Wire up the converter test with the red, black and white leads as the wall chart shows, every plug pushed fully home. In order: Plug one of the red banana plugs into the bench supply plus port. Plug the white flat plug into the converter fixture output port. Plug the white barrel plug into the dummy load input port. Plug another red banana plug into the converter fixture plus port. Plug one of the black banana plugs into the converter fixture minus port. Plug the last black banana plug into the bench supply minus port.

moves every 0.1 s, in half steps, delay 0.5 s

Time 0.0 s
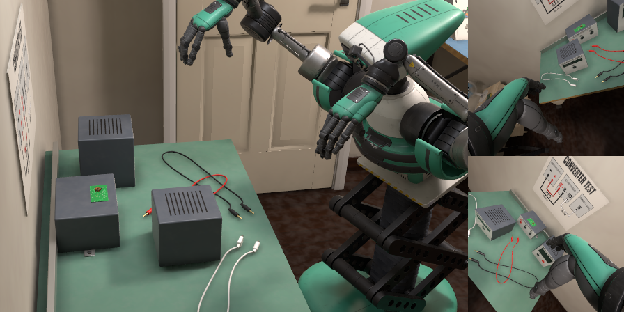C529 R492645631500600500416500446096t515488623i521606624m504606625r487607622l472604602e527646712 L566665561500600500584500554096t515512623i521394624m504394625r487393622l472396602e652655533

hold
Rm500498500
Ri498500500m500481499r500489501l500498501
Ri496500500m500456485r500458494l502476507
Ri495500500m502444462r502436467l506446496
Rm502457456r503448447l507438468
Ri498500500m502481468r502475456l504461454
Rl502488462
Rm500499494
Ri499499500m500500495r500501495l501500494
R497510495500504500500t500506501i499494501
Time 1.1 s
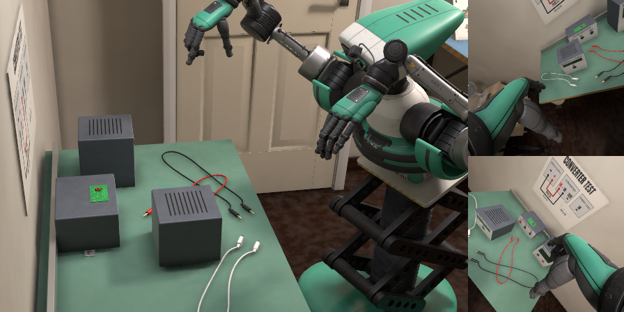C529 R492645631500600500416500446076t515488623i517605624m505553601r488551604l476564606e527646712 L566665561500600500584500554096t515512623i521394624m504394625r487393622l472396602e652655533

R488528486498510499500t500511501i500489501
R482548476497518497500t500512501i500486498
R475562467497524497500t500511499i500487493
R470572460495528495500t500510494i500487486
R467580459495532495500t500512486i501488485
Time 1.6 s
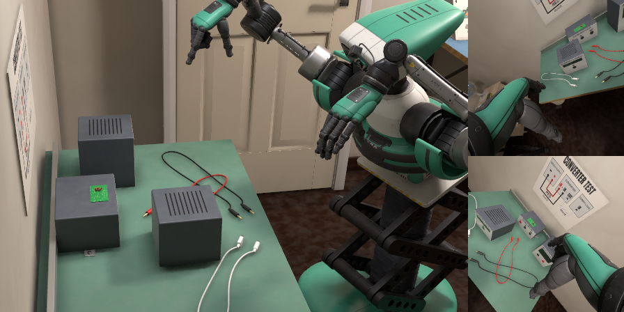C529 R492645631500600500416500446071t515488623i515604624m506543575r490540569l479539560e527646712 L566665561500600500584500554096t515512623i521394624m504394625r487393622l472396602e652655533

R467584459495534495500t500511484i501489490
R467584457495532495500t501510488i502490496
R467584457495532495500t501511494i501491499e488512460
R467584457495532497500t501510498i501494500
R467582457495532497500t501511499i500495500
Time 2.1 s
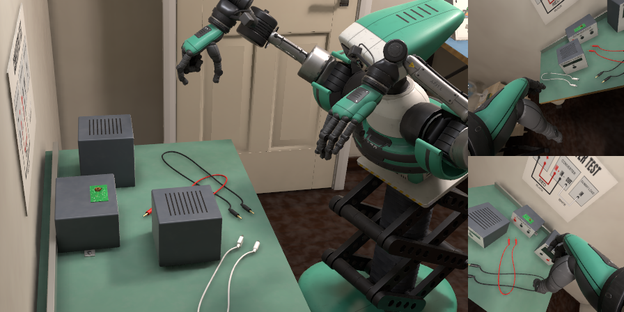C529 R486660622503600496406502465041t515506621i515582615m506544574r490540567l479539559e524650709 L566665561500600500584500554096t515512623i521394624m504394625r487393622l472396602e652655533

R467584457495534495500t500502500i500497499r500500499
R467584457495534495500t500505498i501491496m500500498r500500497l500501498
R467586457495532497500t500497500i500498500m501500500r500500499l500501500
R469584456495532497500t501502500m500500501l500500501
R467582459493534496500i500500501m500500501r500500501
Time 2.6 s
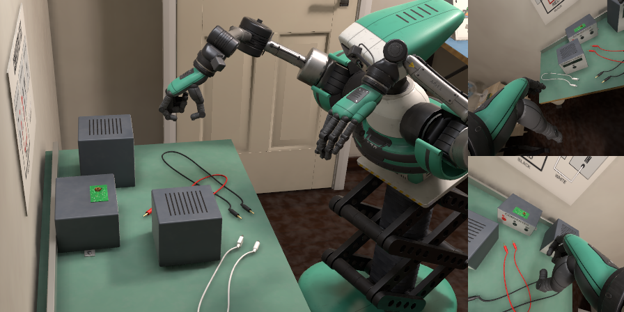C529 R477683611506599490400505494018t517523607i517568608m506544574r490540567l479539559e521654699 L566665561500600500584500554096t515512623i521394624m504394625r487393622l472396602e652655533

R470578460493534496500t501509497i502491496m500500498r500500499l500500499
R472574462495536497500t500502500i500501500m500501500r500500501l501500500
R476560469495532497500i499503501m500500501
R482542478495526497500r500500501l500500501
R488526486495520497500
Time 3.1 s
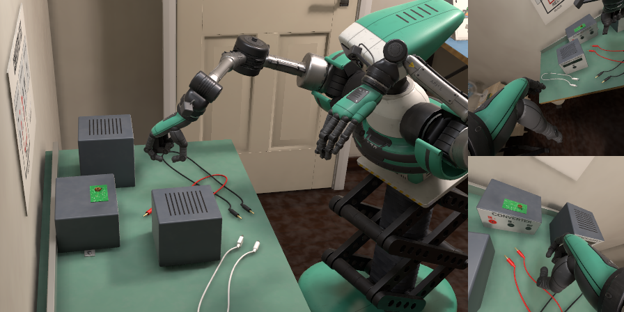C529 R469704600507599485403510522012t517526606i518564607m507543574r490540565l479539559e518662683 L566665561500600499584500554096t515512623i521394624m504394625r487393622l472396602e652655533

R494516491498516499500
R497510495498510500500
hold
hold
hold
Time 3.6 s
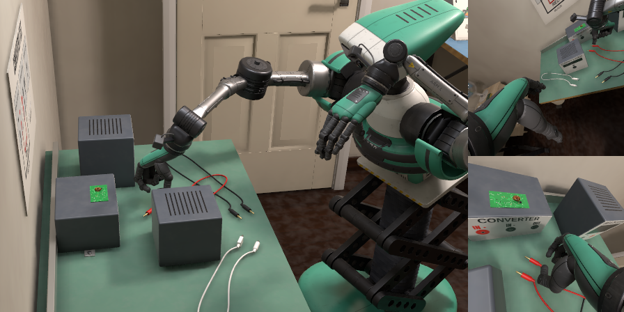C529 R461723590506597477415517550009t518530606i518564608m506543574r490540566l479539560e521672665 L566665561500600500584500554096t515512623i521394624m504394625r487393622l472396602e652655533

hold
R500500500
R500510498500494500500
R501522496502490500500
R500530498502490500500
R500530498500494500500
